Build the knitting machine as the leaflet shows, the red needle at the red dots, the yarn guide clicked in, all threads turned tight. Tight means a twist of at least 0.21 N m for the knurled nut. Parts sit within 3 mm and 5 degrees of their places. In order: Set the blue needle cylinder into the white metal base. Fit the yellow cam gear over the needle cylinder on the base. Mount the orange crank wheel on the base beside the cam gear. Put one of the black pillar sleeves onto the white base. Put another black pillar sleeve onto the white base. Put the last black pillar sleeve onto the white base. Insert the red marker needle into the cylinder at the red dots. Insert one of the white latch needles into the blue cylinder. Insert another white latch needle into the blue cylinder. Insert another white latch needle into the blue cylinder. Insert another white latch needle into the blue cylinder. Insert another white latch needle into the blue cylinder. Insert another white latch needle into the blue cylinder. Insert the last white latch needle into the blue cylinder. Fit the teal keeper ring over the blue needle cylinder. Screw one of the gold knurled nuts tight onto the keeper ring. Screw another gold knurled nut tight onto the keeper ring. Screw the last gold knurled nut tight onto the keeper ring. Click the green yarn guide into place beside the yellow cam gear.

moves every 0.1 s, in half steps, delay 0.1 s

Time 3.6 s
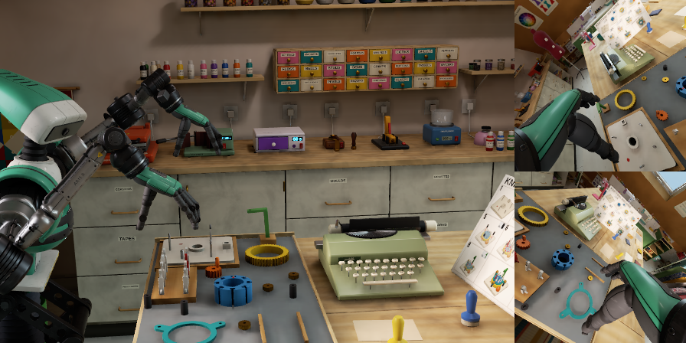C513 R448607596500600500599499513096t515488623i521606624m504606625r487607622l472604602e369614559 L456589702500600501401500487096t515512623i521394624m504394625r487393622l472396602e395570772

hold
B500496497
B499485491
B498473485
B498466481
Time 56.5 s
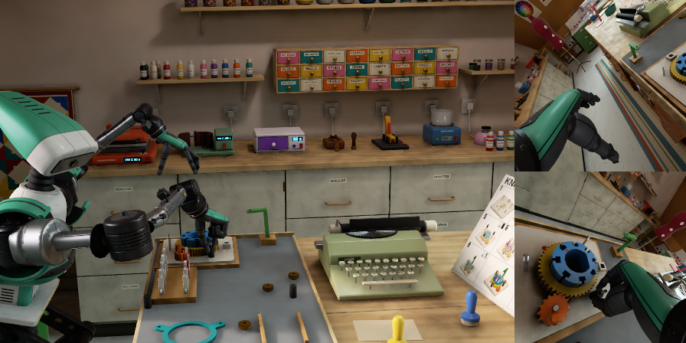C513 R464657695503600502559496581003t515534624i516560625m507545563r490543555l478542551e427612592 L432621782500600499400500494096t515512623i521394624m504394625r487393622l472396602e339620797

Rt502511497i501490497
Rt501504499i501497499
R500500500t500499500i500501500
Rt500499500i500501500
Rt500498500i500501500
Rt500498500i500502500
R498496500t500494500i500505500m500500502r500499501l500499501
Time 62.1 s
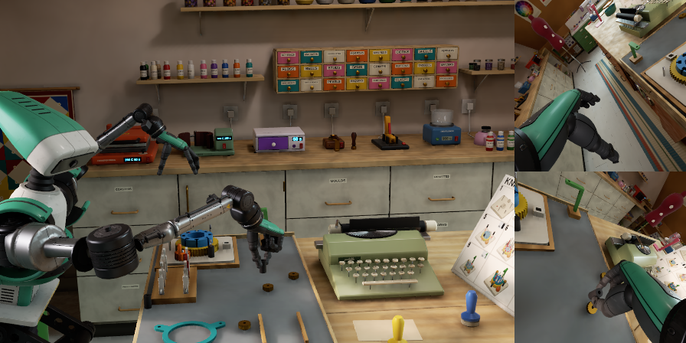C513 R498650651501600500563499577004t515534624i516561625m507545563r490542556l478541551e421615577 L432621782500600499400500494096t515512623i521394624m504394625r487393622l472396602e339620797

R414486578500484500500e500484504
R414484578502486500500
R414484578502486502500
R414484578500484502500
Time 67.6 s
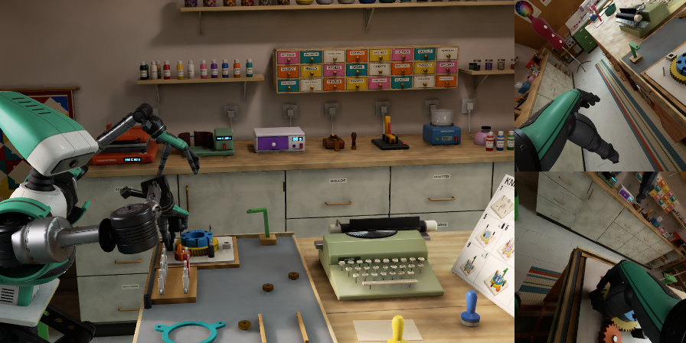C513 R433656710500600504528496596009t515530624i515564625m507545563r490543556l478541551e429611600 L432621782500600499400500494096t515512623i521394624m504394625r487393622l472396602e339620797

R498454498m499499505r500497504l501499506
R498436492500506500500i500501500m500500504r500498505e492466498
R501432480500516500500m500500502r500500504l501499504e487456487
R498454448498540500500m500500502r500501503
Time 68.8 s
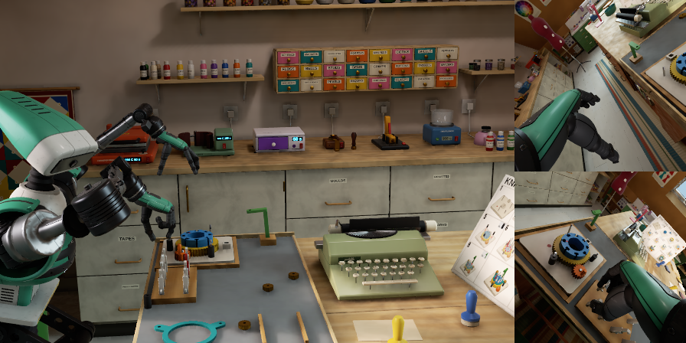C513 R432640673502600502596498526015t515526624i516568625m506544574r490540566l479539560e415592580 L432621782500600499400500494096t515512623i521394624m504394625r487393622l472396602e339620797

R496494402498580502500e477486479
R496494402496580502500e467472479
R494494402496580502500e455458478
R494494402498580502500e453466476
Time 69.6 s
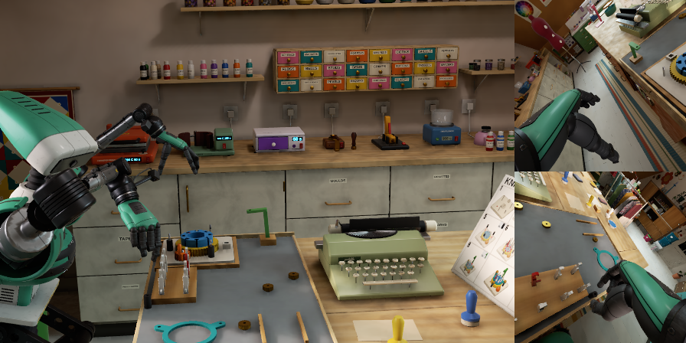C513 R430639632501600502561501421015t515526624i516568625m506543574r490540566l479539560e400583568 L432621782500600499400500494096t515512623i521394624m504394625r487393622l472396602e339620797

R498560460498524502500
R499566476
R498560490
R498536498
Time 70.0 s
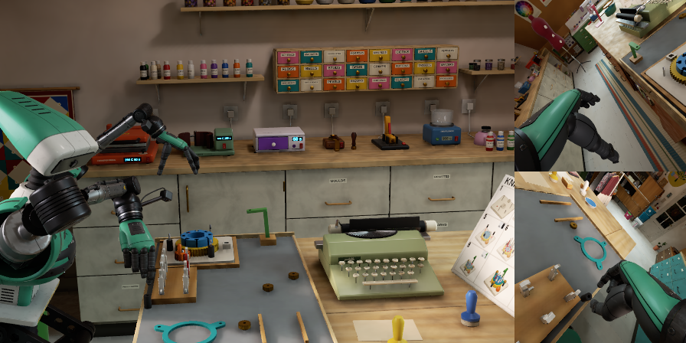C513 R430649623500600501541501409015t515526624i516568625m506543574r490540566l479539560e400587565 L432621782500600499400500494096t515512623i521394624m504394625r487393622l472396602e339620797

hold
hold
hold
R500510500
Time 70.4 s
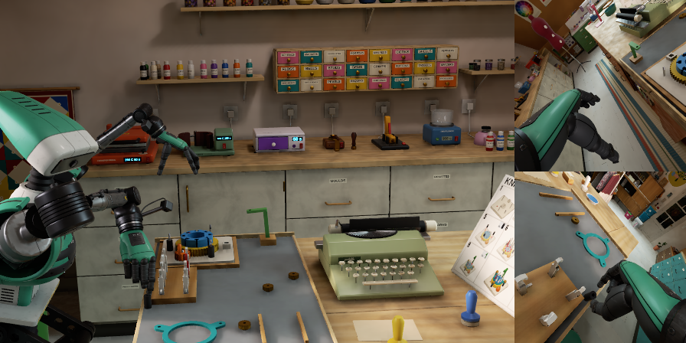C513 R429655623500600501541501409015t515526624i516568625m506543574r490540566l479539560e401589565 L432621782500600499400500494096t515512623i521394624m504394625r487393622l472396602e339620797

R502522502
R500528502
R500526500
R500516498
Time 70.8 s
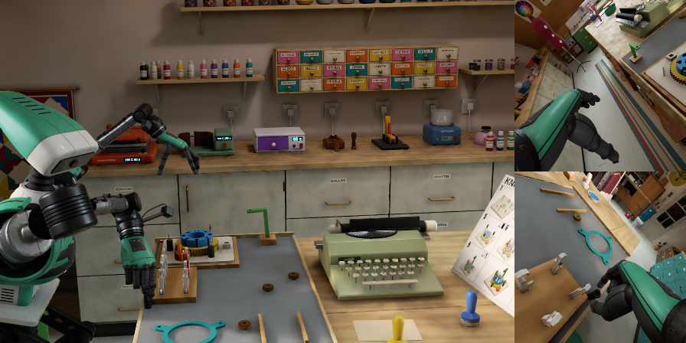C513 R430660623500600501541501409015t515526624i516568625m506543574r490540566l479539560e403590566 L432621782500600499400500494096t515512623i521394624m504394625r487393622l472396602e339620797

hold
hold
Rt500501500i499499500
Rt500507500i500493500
Rt500510500i501489500
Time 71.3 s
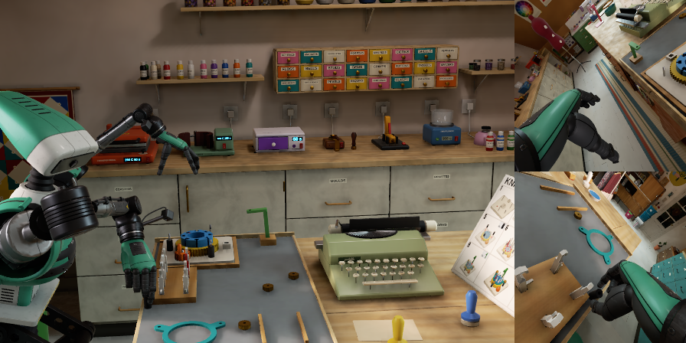C513 R430661623500600501541501409014t515526624i515568625m506543574r490540566l479539560e403591566 L432621782500600499400500494096t515512623i521394624m504394625r487393622l472396602e339620797

Rt500501500i500499500
Rt501505499i501495498m500500499r500500499l500500499
Rt501510497i501490496m500500497r500500497l500500497
Rt501514496i502486496l501500497
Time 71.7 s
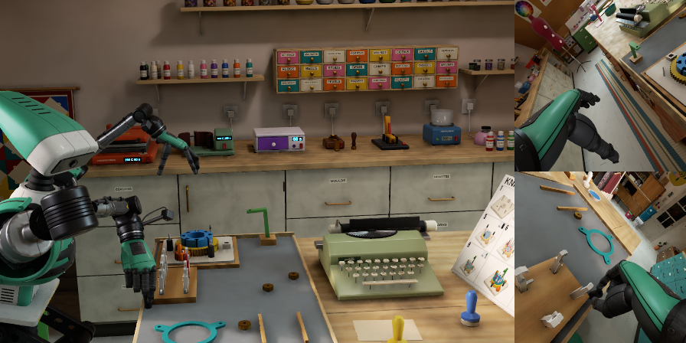C513 R430661623500600501541501409006t515532624i516562625m506543574r490540566l479539559e403591566 L432621782500600499400500494096t515512623i521394624m504394625r487393622l472396602e339620797

Ri502488496m500500497r500500497
Rm500500497r500500497l501501497
Rm500500497
Rm500500497r500500497l500500498
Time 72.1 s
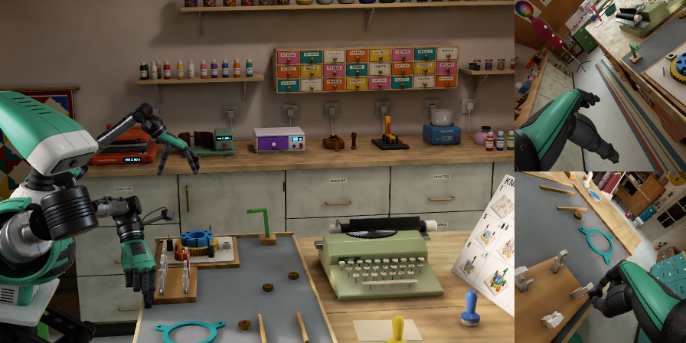C513 R430661623500600501541501409003t515533624i516560625m507544569r490540561l479540555e403591566 L432621782500600499400500494096t515512623i521394624m504394625r487393622l472396602e339620797

R498496500m500500497r500500497l500500498
R498478500
R500454500m500500497r499501498l500501498e482480497
R500422500
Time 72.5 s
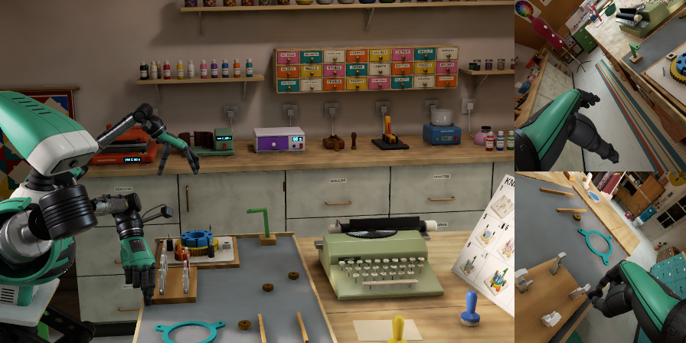C513 R430658623500600501541501409003t515533624i516560624m507544566r491540558l479540553e403590566 L432621782500600499400500494096t515512623i521394624m504394625r487393622l472396602e339620797

R502400504
R507396524500496500500m500501498r500501499l500501499
R514408549500490500500e502454540
R525442579500480500500e521454563
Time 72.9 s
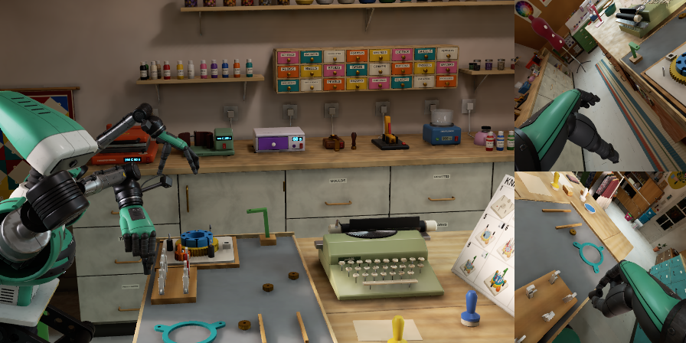C513 R430640625500600501542501409004t515533624i516560624m507544564r490541557l479541551e398584566 L432621782500600499400500494096t515512623i521394624m504394625r487393622l472396602e339620797

R532476602500470500500r500501499e538464580
R535498612500466500500e544476586
R535506612500466500500e542484588
R535512612500466500500e540494588
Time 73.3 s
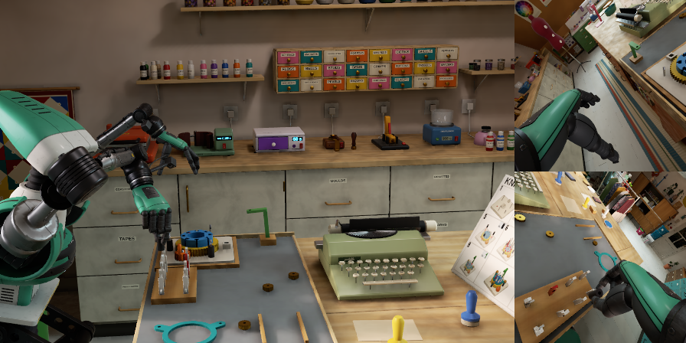C513 R436632645500600501559501419004t515533624i516560624m507545563r490542556l478541551e405576582 L432621782500600499400500494096t515512623i521394624m504394625r487393622l472396602e339620797

R535512614502468498500e536500588
R535510614502468498500e530504585
R535510614502466498500e524506585
R535510614502466500500
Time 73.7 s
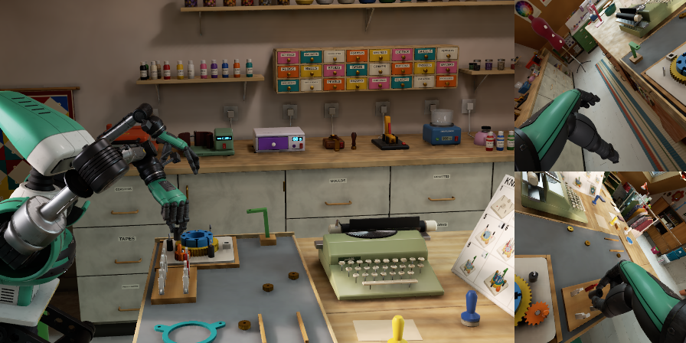C513 R444634672499600500578500437004t515533624i516560624m507545563r490542556l478541551e412575601 L432621782500600499400500494096t515512623i521394624m504394625r487393622l472396602e339620797

R533510614502468500500
R535512614502468498500
R535512614502468498500
R535510614502466498500e518550581
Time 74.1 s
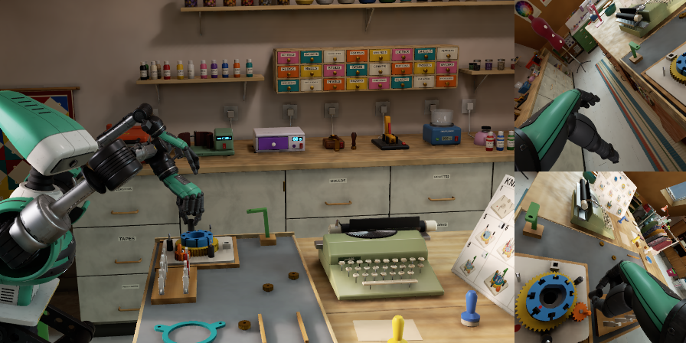C513 R451636696499600500591501458004t515533624i516560624m507545563r490542556l478541551e416579620 L432621782500600499400500494096t515512623i521394624m504394625r487393622l472396602e339620797

R535508614502466498500e525574577
R535510614502468498500e512572581
R533512606502470498500
R524518581502476498500
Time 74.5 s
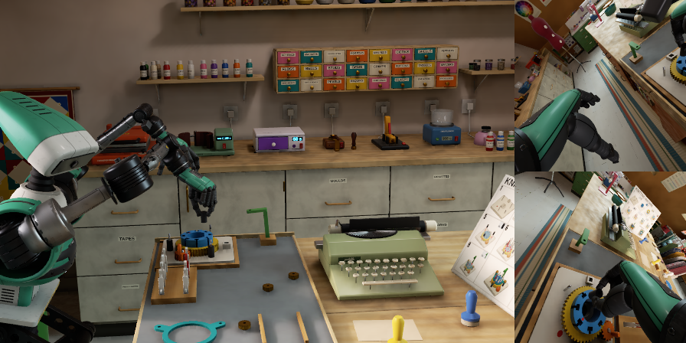C513 R459638720499600500598501480004t515533624i516560624m507545563r490542556l478541551e419591638 L432621782500600499400500494096t515512623i521394624m504394625r487393622l472396602e339620797

R514522551502486498500
R507516522502492498500
hold
hold
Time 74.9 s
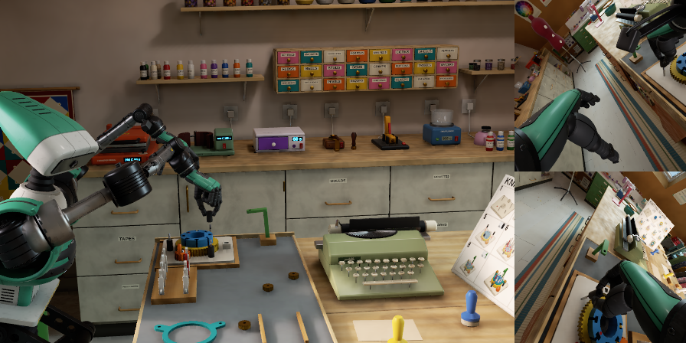C513 R461641730499600500599501490004t515533624i516560624m507545563r490542556l478541551e417597648 L432621782500600499400500494096t515512623i521394624m504394625r487393622l472396602e339620797

hold
R500500500
R500502502498500500500t502513496i501489497r500501500
R500504500494500500500
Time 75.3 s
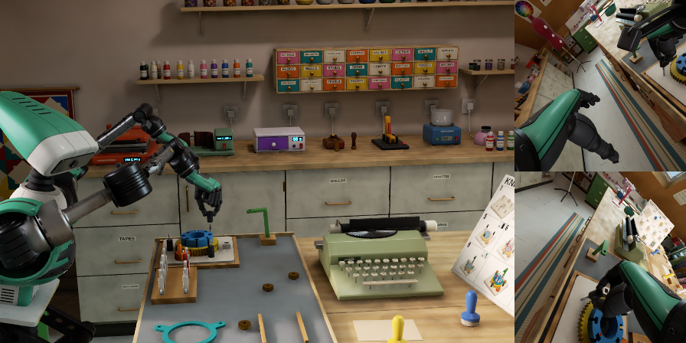C513 R461641730500600501600501490004t515533624i516560625m507545563r490542556l478541551e417597648 L432621782500600499400500494096t515512623i521394624m504394625r487393622l472396602e339620797

R500508500e502514508
R500510500e506516502
R500512500e506512500
R500510500e504512502
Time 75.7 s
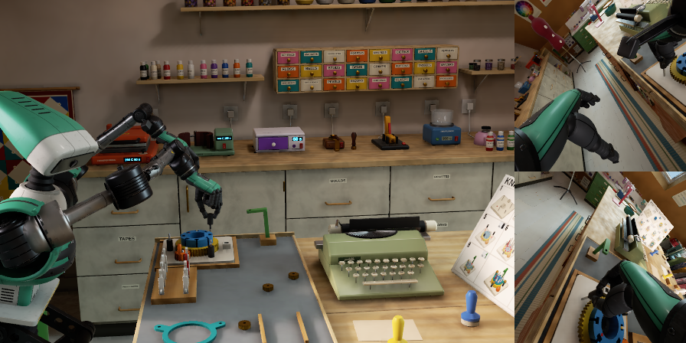C513 R461644730499600498600500490003t516534624i515561625m507545563r490543556l478541551e417599649 L432621782500600499400500494096t515512623i521394624m504394625r487393622l472396602e339620797

R498510500e504508500
R498512500e502504498
R500510498
R500508498
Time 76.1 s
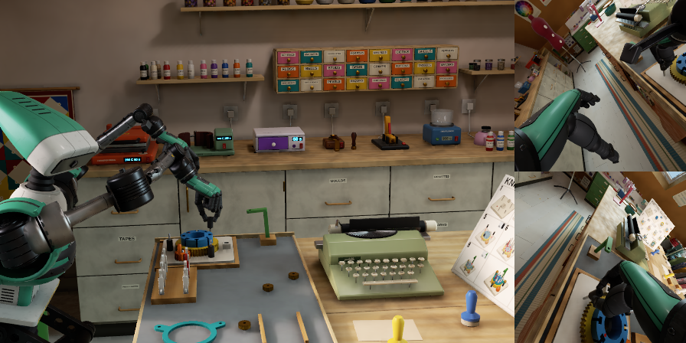C513 R461646730500600498600500490003t516534624i515561625m507545563r490543556l478541551e418601649 L432621782500600499400500494096t515512623i521394624m504394625r487393622l472396602e339620797

R500510500
R500510500
R500512500
R500512500
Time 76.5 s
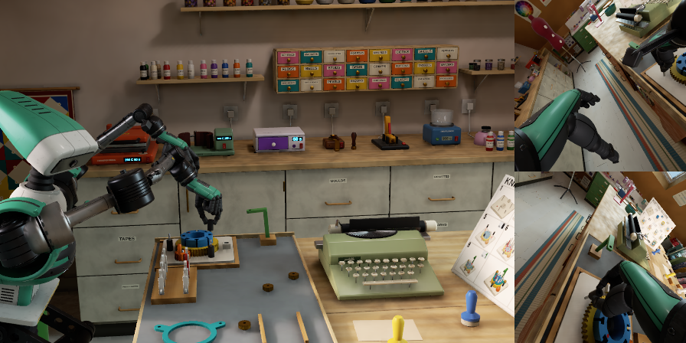C513 R461648730500600498600500490003t516534624i515561625m507545563r490543556l478541551e418602649 L432621782500600499400500494096t515512623i521394624m504394625r487393622l472396602e339620797

R500512500
R500510500
R500510500e506518498
R500510500t500511496i502487495e506518498
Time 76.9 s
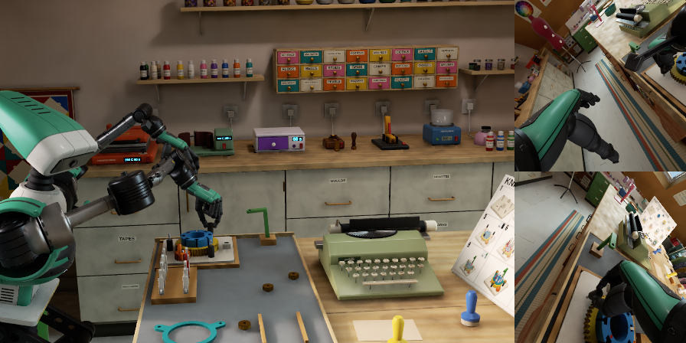C513 R461651730500600498600500490003t516534624i515561625m507545563r490543556l478541551e419603649 L432621782500600499400500494096t515512623i521394624m504394625r487393622l472396602e339620797

R500512500e504514500
R500510500
R498510500
R500512500
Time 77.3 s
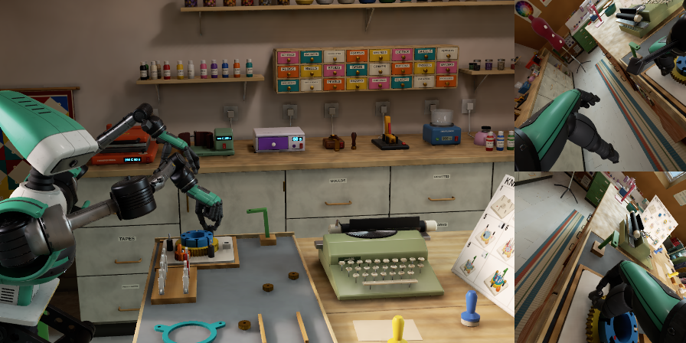C513 R461653730500600498600500490004t515533623i516560625m507545563r490543556l478541551e420606649 L432621782500600499400500494096t515512623i521394624m504394625r487393622l472396602e339620797

R500512500
R500510500
R500510500
R500510500
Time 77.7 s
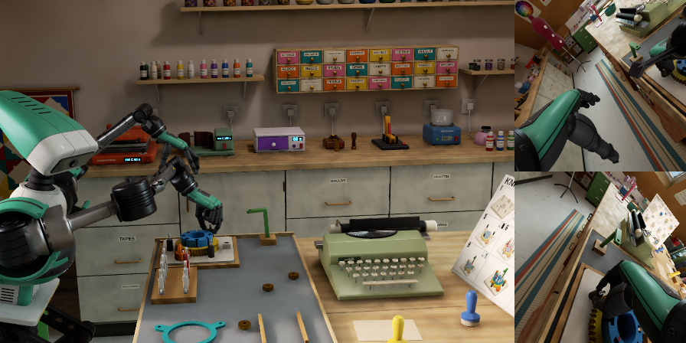C513 R461656730500600498599500490004t515533623i516560625m507545563r490543556l478541551e420607649 L432621782500600499400500494096t515512623i521394624m504394625r487393622l472396602e339620797

hold
Rt502512496i502489496
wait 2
Rt501506498i501494498
R500498500t499500500i500499500
Rt500499500i500501500
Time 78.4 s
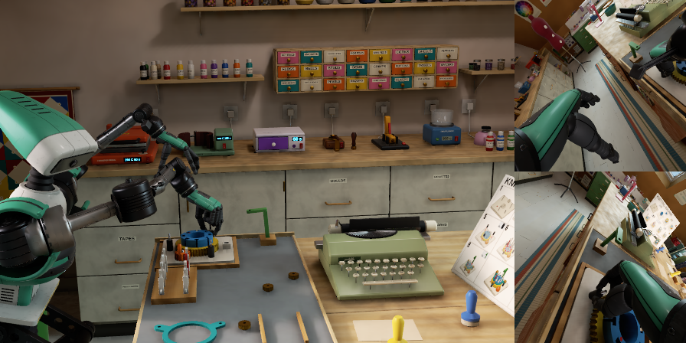C513 R461657730500600498599500490004t515533623i516560625m507545563r490543556l478541551e420608649 L432621782500600499400500494096t515512623i521394624m504394625r487393622l472396602e339620797

Rt500499500i500501500
Rt500498500i500502500
Rt500497500i500503500
Rt500497500
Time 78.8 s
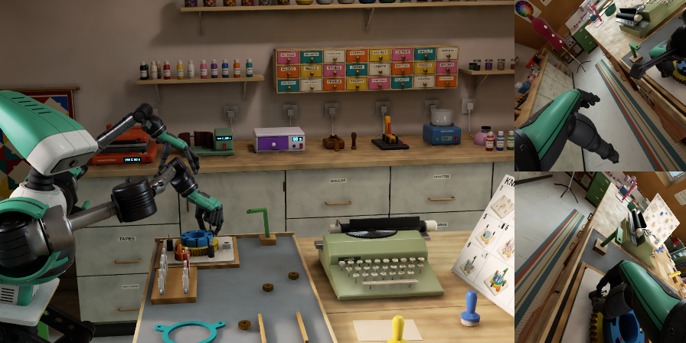C513 R461657730500600498599500490007t514531624i516562625m507545563r490543556l478541551e420608649 L432621782500600499400500494096t515512623i521394624m504394625r487393622l472396602e339620797

R500496500t500497500i499503500m500499505r500500503l501498502
R498478500t501497500i500503500m500498507r500500504l500498505
R498456498t501501501i500499501m499499510r500497509l500498508
R498438492500498500500t501503500i500497500
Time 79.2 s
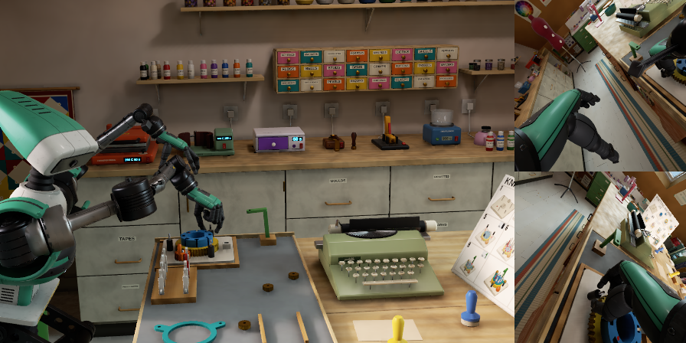C513 R461654730499600498600500490013t515527624i515567625m507543568r490543560l478539555e420607649 L432621782500600499400500494096t515512623i521394624m504394625r487393622l472396602e339620797

R499432484500490500500t500501500i499500500
R494452454500468500500t500503500i500497499e526468419
R487476421500446502500t500499500i499500500
R484490399500432502500t500501500i500498500
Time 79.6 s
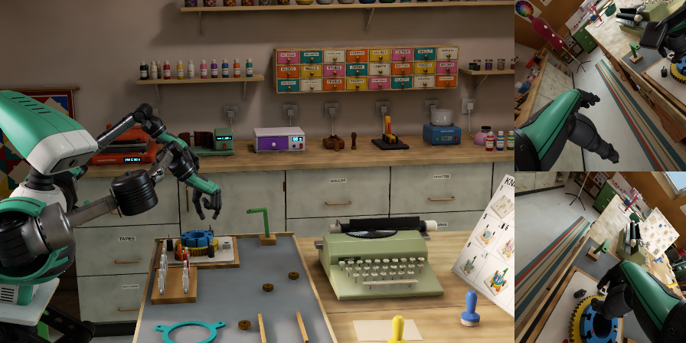C513 R460642723500600498600500506009t515530624i515564625m506543574r490540566l478539559e422601641 L432621782500600499400500494096t515512623i521394624m504394625r487393622l472396602e339620797

R481494391502426502500t500507498i501493498m500500499r500500498l501501499
R481494391502424502500t500499500i500500501r500500499l501500499
R479492391500424502500t500498501i500502501m500500501r500500501l500500501e489532345
R479492391500422502500l500500501
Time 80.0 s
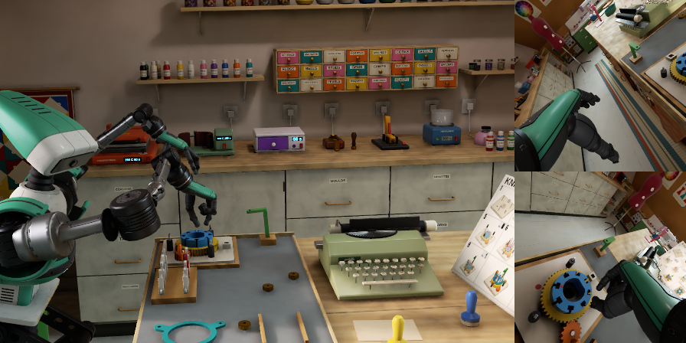C513 R457640700501600499582499557006t515531623i516562625m506543573r490540565l479539559e428605606 L432621782500600499400500494096t515512623i521394624m504394625r487393622l472396602e339620797

R481492391500422504500
R483492389500422504500
R483492389500422504500
R483496395502422504500
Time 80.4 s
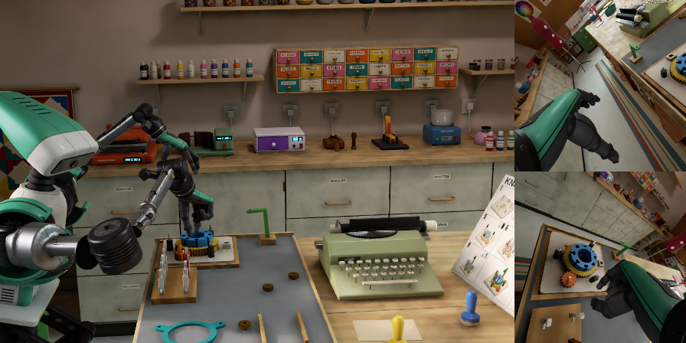C513 R453638677502600500539500592009t515529625i516564626m506543574r490540566l479539560e422613580 L432621782500600499400500494096t515512623i521394624m504394625r487393622l472396602e339620797

R484500401502426504500e466532448
R489516427500446502500e475520467
R494532462500474502500
R497532486
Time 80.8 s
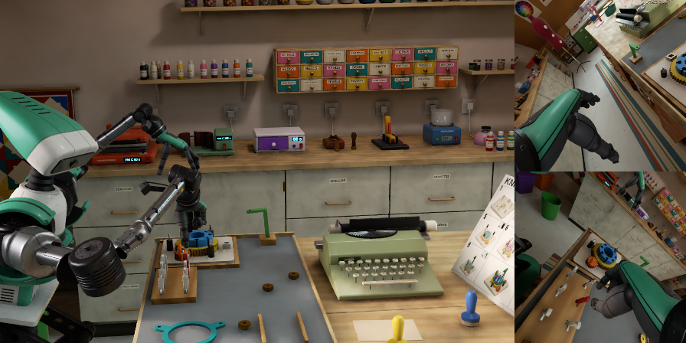C513 R451640659501600501496499600009t515529625i516564626m506543574r490540566l479539560e415620568 L432621782500600499400500494096t515512623i521394624m504394625r487393622l472396602e339620797

R498516496498498502500
hold
hold
R500508500
